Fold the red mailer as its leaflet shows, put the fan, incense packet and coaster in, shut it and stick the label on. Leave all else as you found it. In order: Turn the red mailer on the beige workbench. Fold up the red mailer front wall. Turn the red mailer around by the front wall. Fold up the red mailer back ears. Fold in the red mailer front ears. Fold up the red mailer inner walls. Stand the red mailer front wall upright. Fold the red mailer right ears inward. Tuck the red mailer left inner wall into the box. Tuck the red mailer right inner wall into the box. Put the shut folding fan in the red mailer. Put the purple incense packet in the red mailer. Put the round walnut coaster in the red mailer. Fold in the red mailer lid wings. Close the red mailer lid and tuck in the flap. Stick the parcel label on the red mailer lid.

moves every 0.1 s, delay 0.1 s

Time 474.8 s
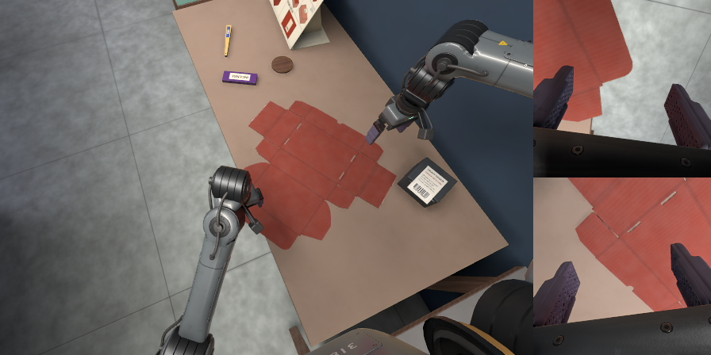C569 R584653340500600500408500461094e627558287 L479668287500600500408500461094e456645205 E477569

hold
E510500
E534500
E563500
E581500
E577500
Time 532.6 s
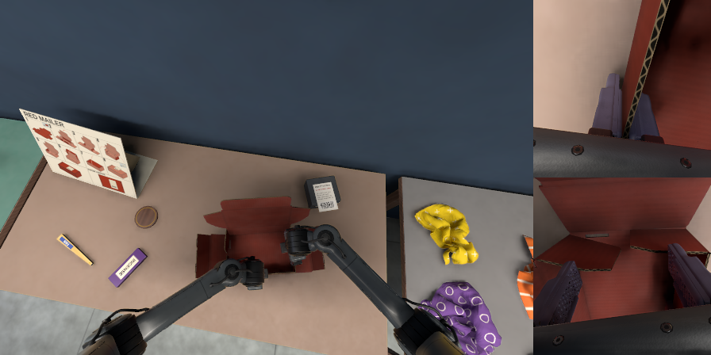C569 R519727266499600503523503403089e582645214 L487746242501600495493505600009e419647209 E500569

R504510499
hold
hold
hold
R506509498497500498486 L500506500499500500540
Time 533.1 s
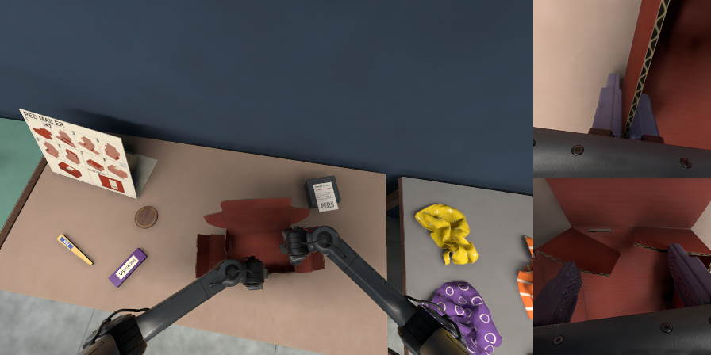C569 R518728266498600504526504403089e582645214 L487746242501600495493505600009e419647209 E500569

L500504500499500500540
L500502500499499500540
R505509499496501498500 L500501500499499500540
L500500503499499500533
L499495506
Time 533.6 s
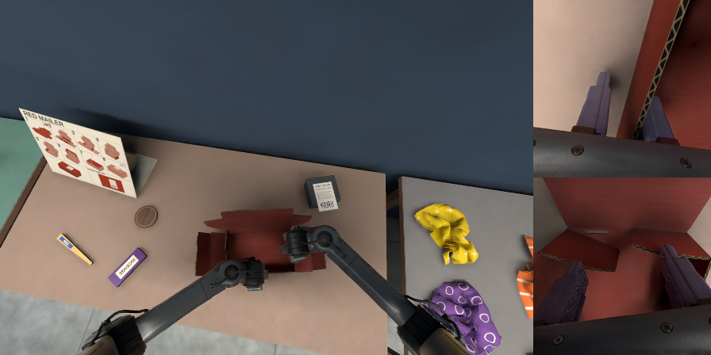C569 R519728266499600502526502403075e581645214 L487745240501600494492506600033e418647209 E500569

L500478503
L500459499
L498451501500498499500
L492453503501494500500
L478462508504483500500
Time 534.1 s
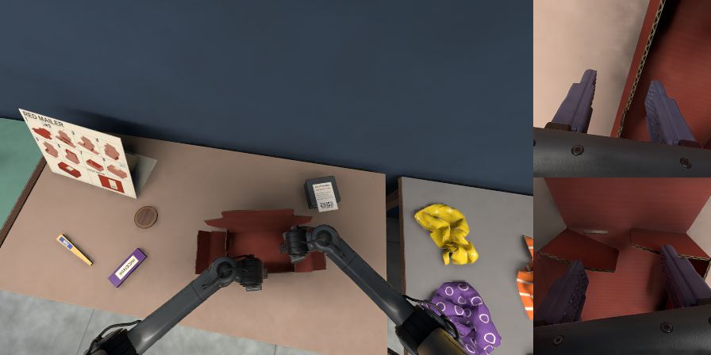C569 R519728266499600502526502403075e581645214 L486727242502600494489506599052e418647196 E500569

L465471514506473500500
L457478518507467500500
L457482518508465500500
L455483518508465499500
L455485517507466498500
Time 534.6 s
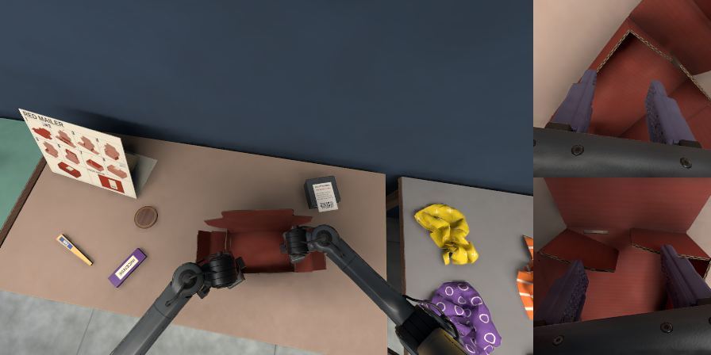C569 R519728266499600502526502403075e581645214 L468714249502600506444496583052e408642183 E500569

L454491513506468496500e486486474
L453497509505471493500e497487468
L451500506504473491500e512490466
L452502504504474490500e520494470
L450504502504475490500e518496479
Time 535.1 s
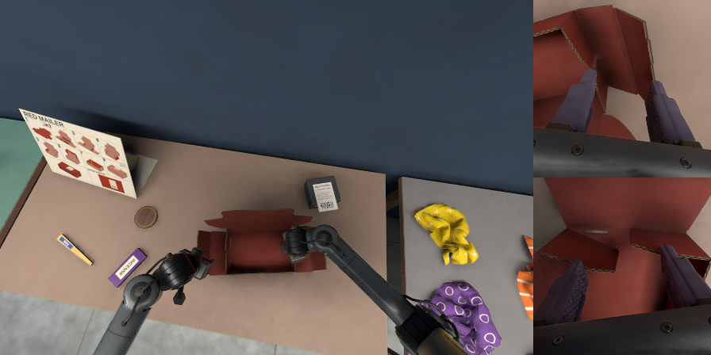C569 R519728266499600502526502403075e581645214 L442710255506598518406499535052e406636167 E500569

L450506502503476491500
L456514502502482491500
L464521500502489492500
L478515500501494496500
L493505500500498499500
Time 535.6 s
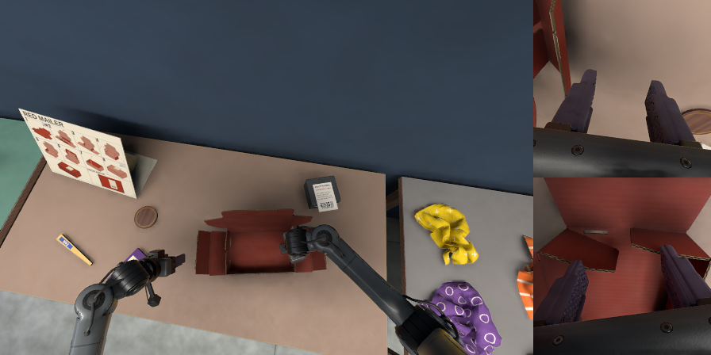C569 R519728266499600502526502403075e581645214 L416717256516595527401517497052e411635162 E500569

L500500501
hold
R503506500498501500512 L501502501
R503506499 L505514506500502499500
R504506498498502499500 L512525512500504497500
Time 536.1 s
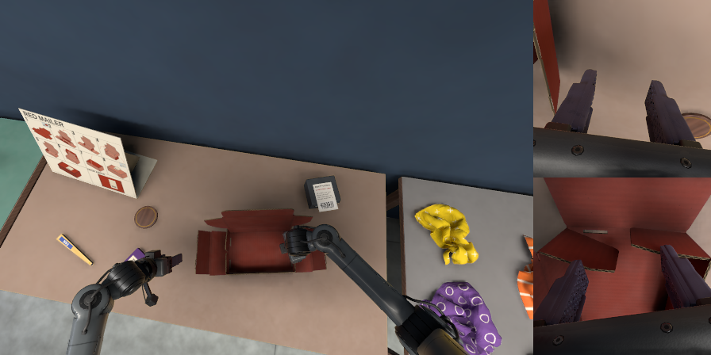C569 R519728266498600501525502403075e581645214 L416720257517595527402518498052e411636164 E500569

R504506497497503499500 L520524512501505497500
R505507496497503499500 L525516508502504497500
R505508495497503499500 L530503503502502496500
R505508495497503499500 L533491501502501497500
R504508495 L533485499502501498500
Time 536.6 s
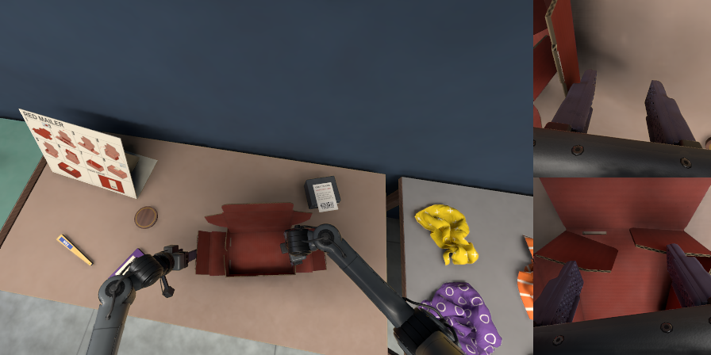C569 R520728265498600500521500402086e580645212 L431725262524593529403524504051e415639167 E500569

L533484499
R503508496 L534485500502500499500
L535488501
L536494502502500500500
L536499504504500500500
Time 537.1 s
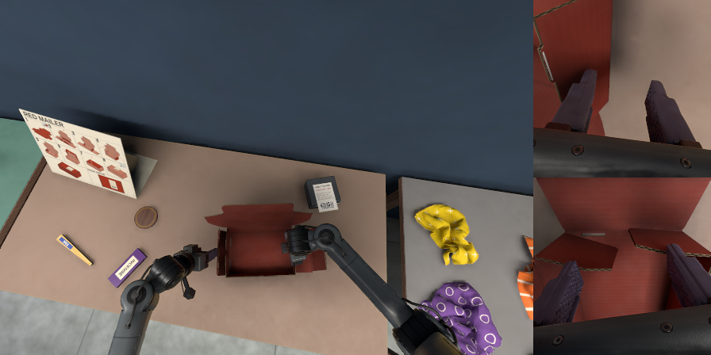C569 R520727265499600500521500402086e580646212 L448718262526591531403525506051e421638163 E500569

L534508506505500499500
L529517508506500499500
L521524511508499502500
L512527512509497506500
L506525513509494511500
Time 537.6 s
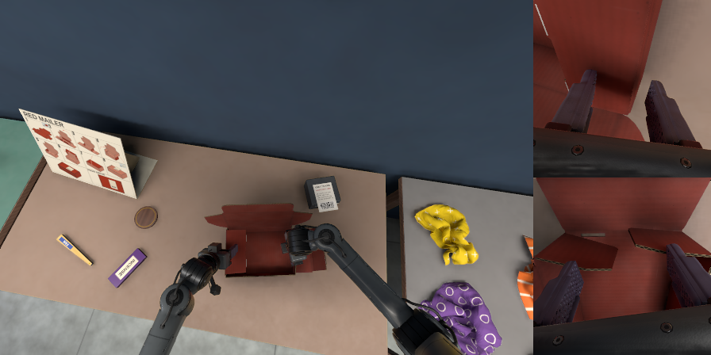C569 R520727265499600500521500402086e580646212 L463728268522587544403521507052e427640166 E500569

L502522514508492514500
L499519514507492515500
L498517513507492514500
L497510507505494508500
L498503501502498503500
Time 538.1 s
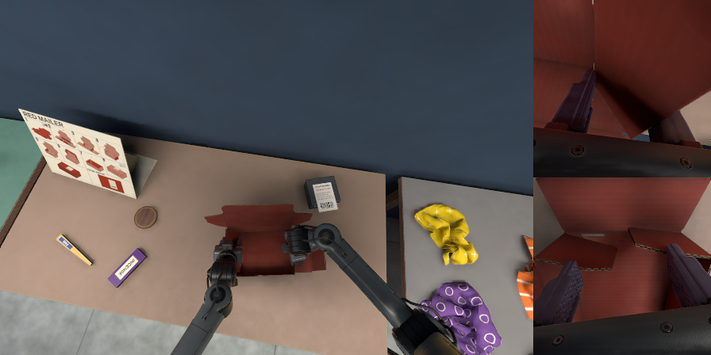C569 R520728265499600499521500402086e579646212 L464737275497583556400499496052e436644173 E500569

hold
hold
L496501500500500502466
L494501500500500504500
L493501500500500504500
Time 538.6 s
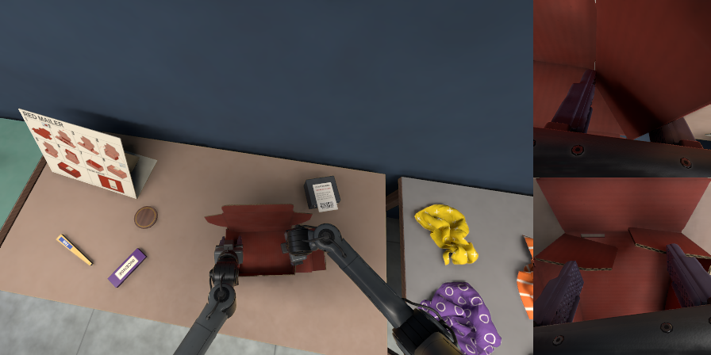C569 R520728265499600499521500402086e579646212 L463737275494582556400496496052e437644174 E500569

L492502500499500504500
L491502500499500505500
L491503501500501505500
L495504501500501505500
L495504501500500506500
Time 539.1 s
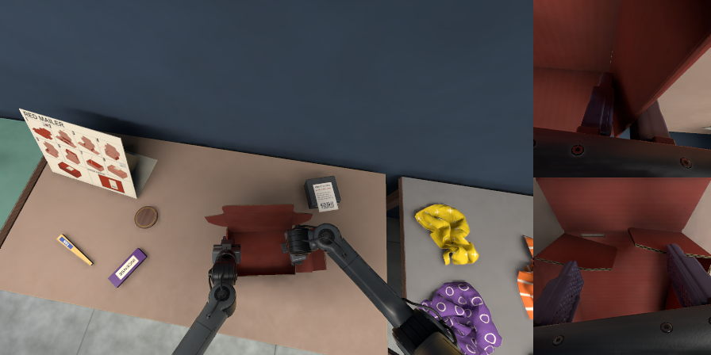C569 R520728265499600499521500402086e579646212 L460737275489582556401489498020e436645175 E500569

L495505501500499505500
L496507501500499504500
L497509501
L497512500500500503500
L498513500
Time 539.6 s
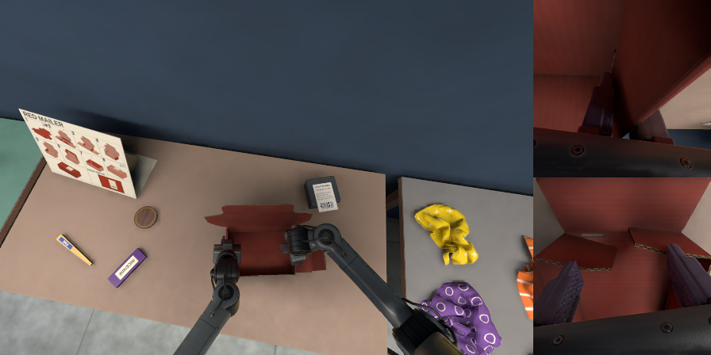C569 R520728265499600499521500402086e579646212 L459739275485581556401484497020e438645177 E500569

L498513499
L498513498
L498514498500499503500
hold
L499512499
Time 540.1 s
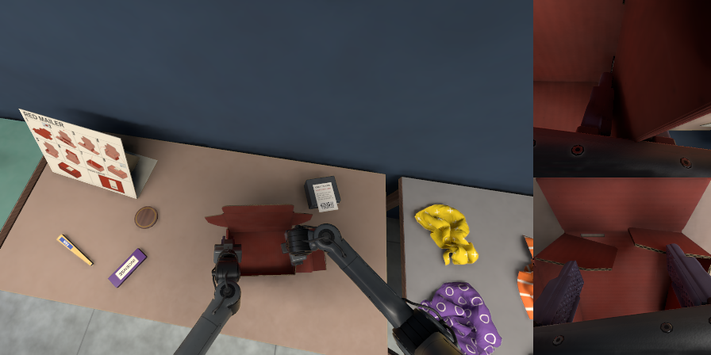C569 R520728265499600499521500402086e580646212 L459741275485582556401484497021e439646178 E500569

hold
hold
R505490498501510501466 L499512499501500502508
R508473499505520502500 L499513499
R512468500507529502500 L499514499
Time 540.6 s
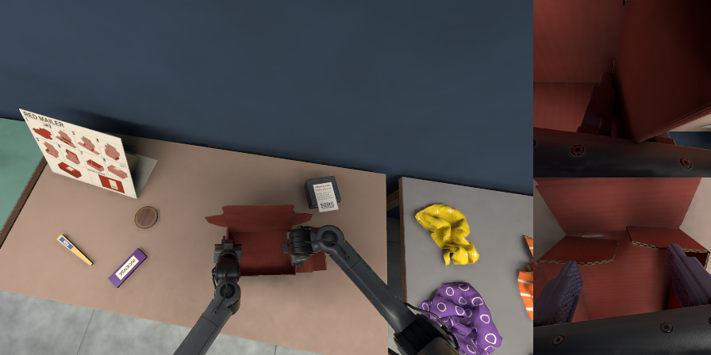C569 R522722265498600503506503400087e581646206 L459741275485582555401484497023e439646179 E500569

R515474500507536503500 L499515499501500501500
R518480499507539504500 L499514500
R522483500506539505500
R529488500504538508500 L499509501504500501500
R536493501502537510500 L499503501
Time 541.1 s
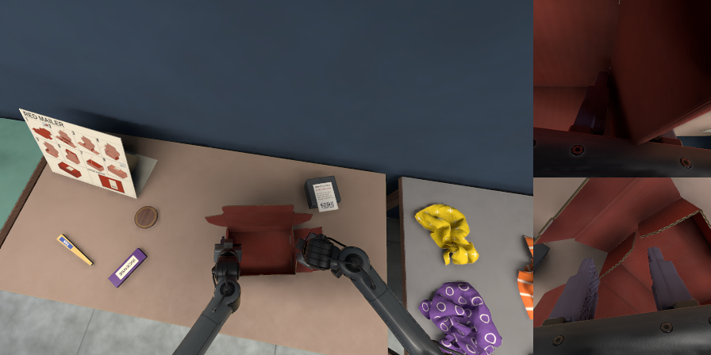C569 R531711265496599516444511418052e588643192 L459742275485584553401484498029e439646179 E500569

R541497502501536512500 L499498501
R543500502501535513500 L499495501
R546502501500535512500 L500495500
R546505502499533512500 L500498500
R542514502500524511500
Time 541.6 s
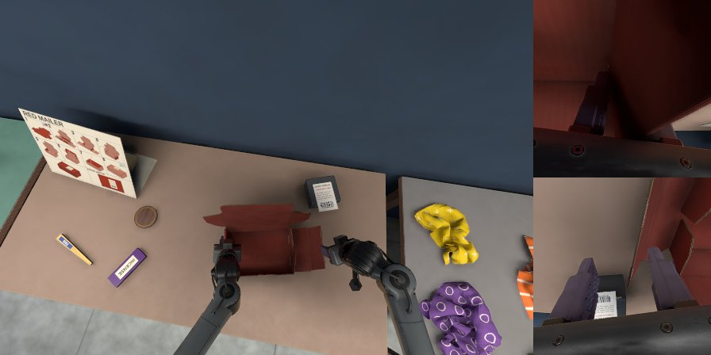C569 R557711265486596523403490480052e574641170 L459740275485582555401483497029e438645178 E500569

R536521501500514508500
R522515501500506504500
hold
R500501500500500500500
hold
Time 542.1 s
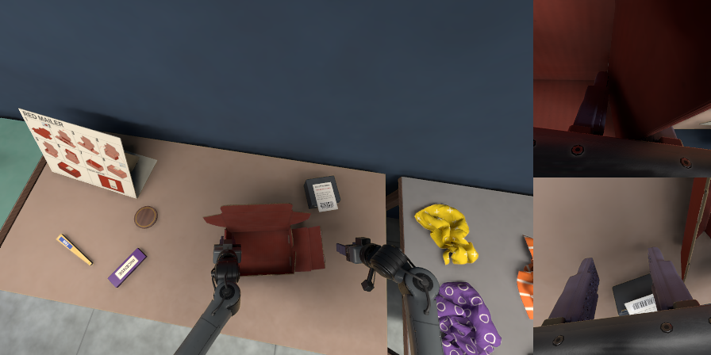C569 R567717266481595526402482492052e574641171 L459740275485581556401483497029e438645178 E500569

R500500500
L500500500500500500490
hold
L499500501
L499499501
L499498501500500499500
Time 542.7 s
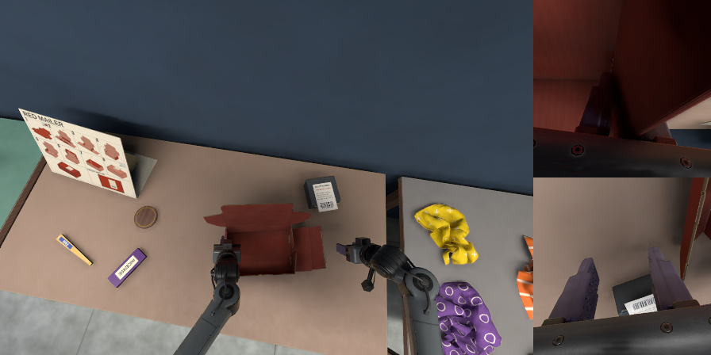C569 R567717266481595526402482492052e574641171 L458739275485581556401484497020e438645178 E500569

L499499500500500499497
L498499500
L498499500
L499499501
L499500501500499501500
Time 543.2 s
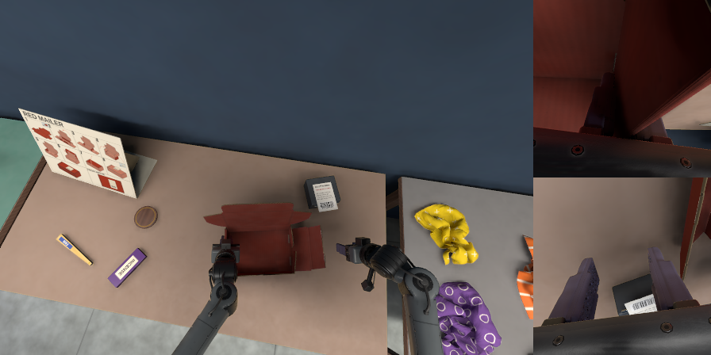C569 R567717266481595526402482492052e574641171 L458738275486582556401485497018e437645177 E500569

L499503501500499502500
L499506500
L500508500500500502500
L500509500
L500511499
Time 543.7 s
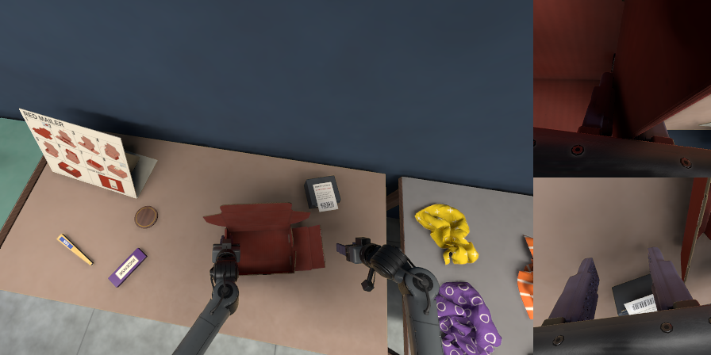C569 R567717266481595526402482492052e574641171 L458740276485581556401484497020e438645178 E500569

L500513499500500503500
L500513499
L500513499
hold
hold
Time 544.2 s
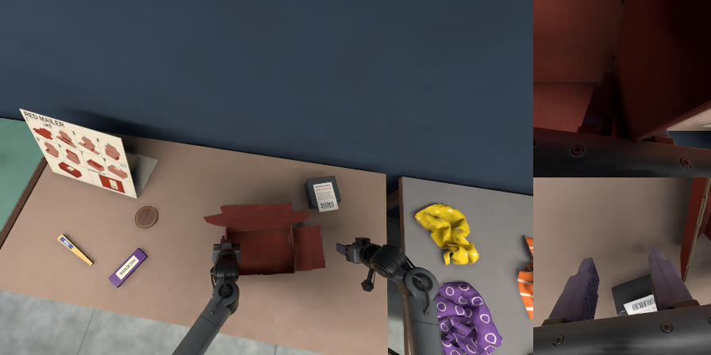C569 R567717266481595526402482492052e574641171 L458741276485582556401484497020e438645178 E500569

L500513500500499502510
L500515500500499502509
L500515500501500502500
L500516500
L500516501
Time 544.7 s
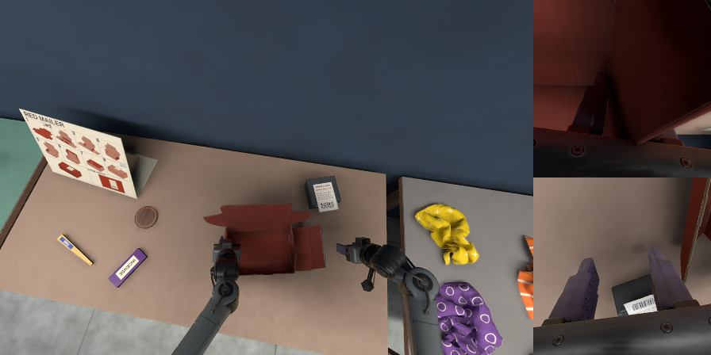C569 R567717266481595526402482492052e574641171 L458742275485583554401484498029e439646179 E500569

hold
L500510501504499501500
L500504501
L500498502
L500494502
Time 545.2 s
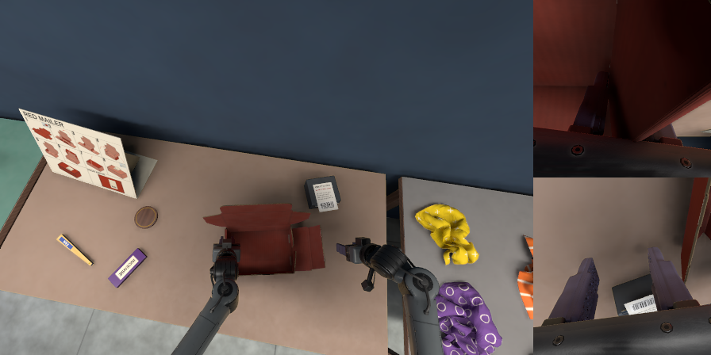C569 R567717266481595526402482492052e574641171 L458741275486584553401484498029e438645179 E500569

L500495501
hold
hold
hold
L499503501501500501494
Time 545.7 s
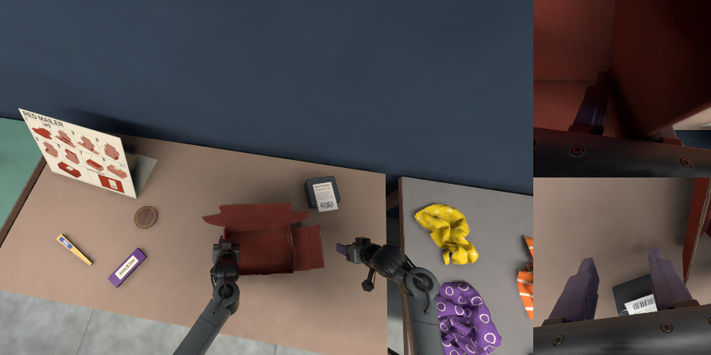C569 R567717266481595526402482492052e574641171 L458740275485582556401484497029e438645178 E500569

L498505501
L498506501500500500500
L498509502
L497511502
L499513502
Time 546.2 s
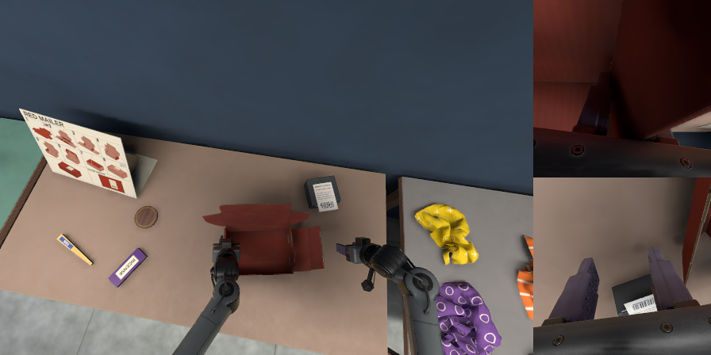C569 R567717266481595526402482492052e574641171 L457741276484582555401483496025e439646179 E500569

L499515502502501501500
L499517502502501502500
L499519502
L500520503
L502500500500500500500
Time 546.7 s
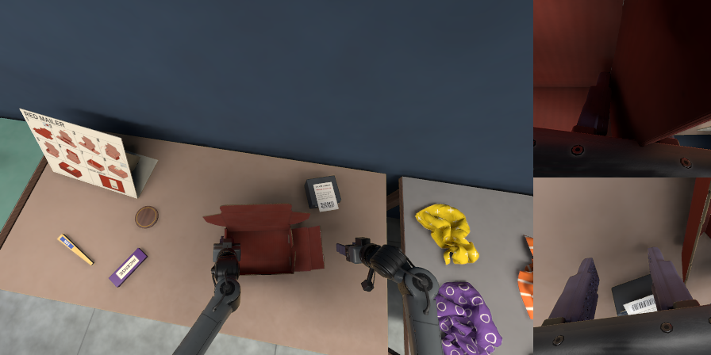C569 R567717266481595526402482492052e575641171 L457742275483584552402483496025e440646180 E500569

hold
hold
L499502501
hold
hold
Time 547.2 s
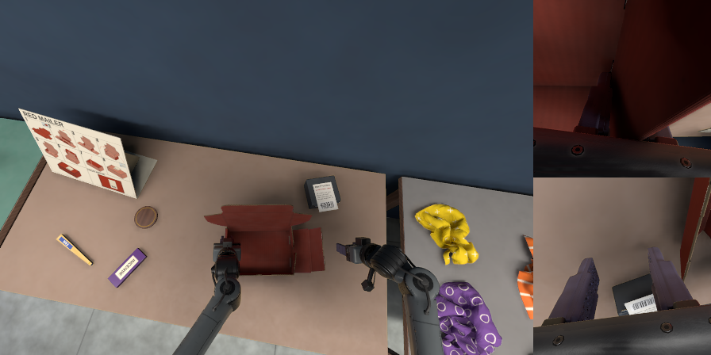C569 R567717266481595526402482492052e574641171 L458741275484584552402483496024e440646179 E500569

L499501500
L499500500
L499500500501500500495
L499500500502500500500
L500500501502501500500
L500500501502502501500
L499500502503502502500
L500499503
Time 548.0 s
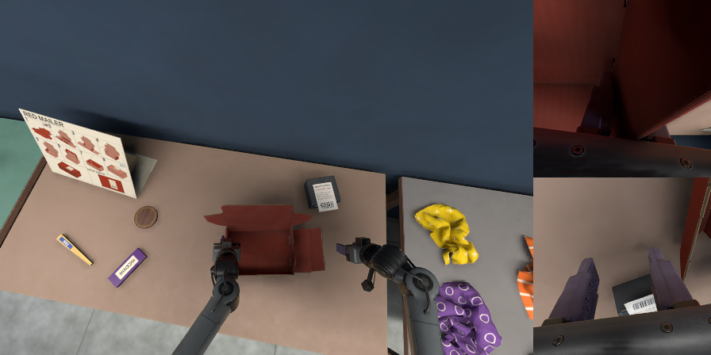C569 R567717266481595526402482492052e574641171 L458741276485583554401483498021e438646179 E500569

L500499503503501501500
L500502503503501501500
L499505501503501502500
L498508500
L498511500502500502500
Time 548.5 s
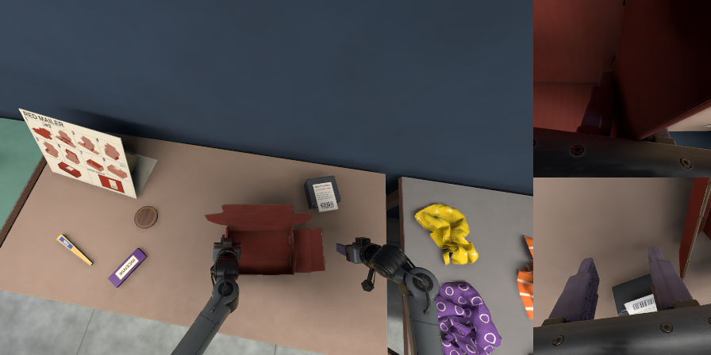C569 R567717266481595526402482492052e574641171 L458741277486582556401483500021e438646179 E500569

L498514500
L498516500501500503500
L498516500
hold
hold
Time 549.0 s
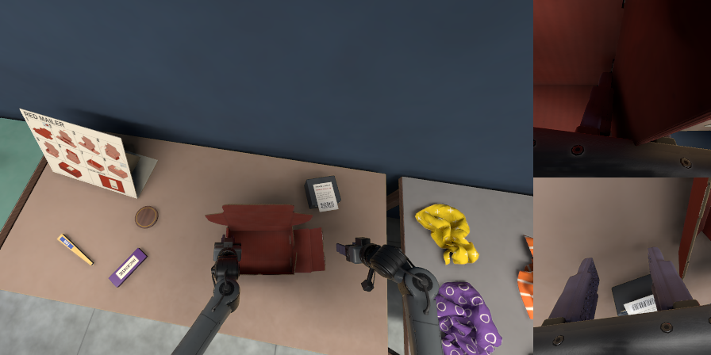C569 R567717266481595526402482492052e574641171 L458742277485582555402483500022e439646180 E500569

hold
hold
hold
L498515500502500502503
hold
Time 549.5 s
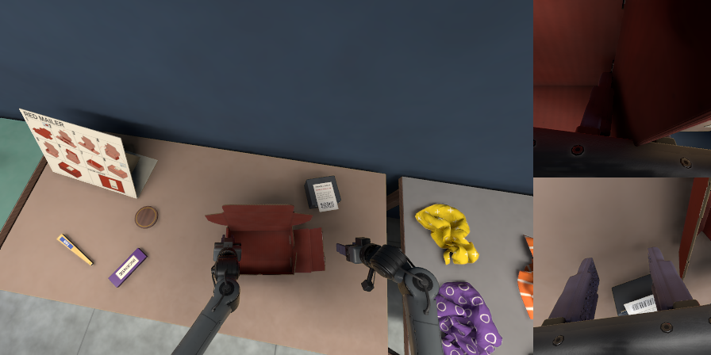C569 R567717266481595526402482492052e574641171 L458742277485582555402483500022e439646180 E500569

L498515501
L498516501
hold
L499515501504500502500
hold
